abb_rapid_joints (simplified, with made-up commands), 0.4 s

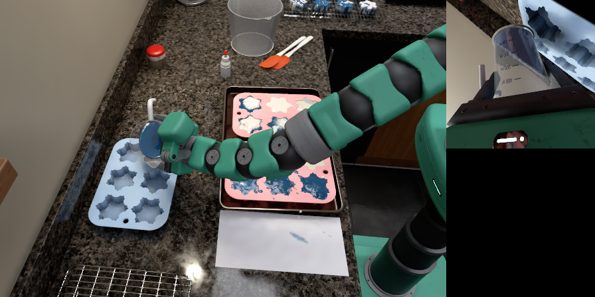R joints 14 19 -30 16 -68 15 73, 827 60 1025, 82 -48 -31, 7 62 -78, 92. Torso joints 374. Camera 610 618 1656, 6 -65 -76, -100 -10 0
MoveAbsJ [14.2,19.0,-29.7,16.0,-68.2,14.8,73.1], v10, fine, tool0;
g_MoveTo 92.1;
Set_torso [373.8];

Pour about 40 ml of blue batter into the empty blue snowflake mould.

MoveAbsJ [15.3,20.9,-31.0,14.7,-73.7,18.6,68.6], v30, fine, tool0;
g_MoveTo 82.1;
